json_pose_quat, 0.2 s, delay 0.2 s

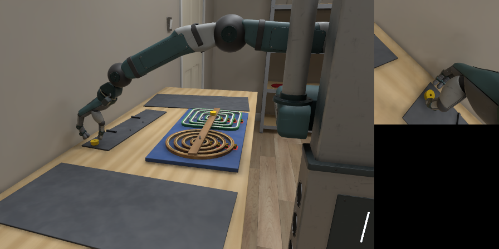R 25 786 41, 0 0 -100, -3 100 0, 38, tips 15 21 124, 21 73 125, 4 74 125. Base. Camera -752 250 400, 91 24 -34, 25 -97 0
{"arm": {"position": [0.025, 0.786, 0.041], "rotation": [0.000, -0.013, 1.000, -0.001], "gripper": 0.038, "thumb": [0.015, 0.021, 0.124], "index": [0.021, 0.073, 0.125], "middle": [0.004, 0.074, 0.125]}, "base": [0.000, 0.000, 0.000]}

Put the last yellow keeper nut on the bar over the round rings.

{"arm": {"position": [0.026, 0.786, 0.023], "index": [0.021, 0.072, 0.125], "middle": [0.003, 0.074, 0.126]}}
